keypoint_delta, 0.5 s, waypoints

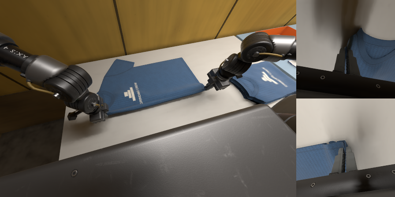R 368 500 364, -4 99 13, 26 14 -96, 5. L -231 500 190, -4 99 14, -26 -14 96, 6. Base. Head -15 60. Camera 1351, 0 87 50, 100 0 0

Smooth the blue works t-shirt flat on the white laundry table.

R506524479501502493504500484 L506524478504503484502500492
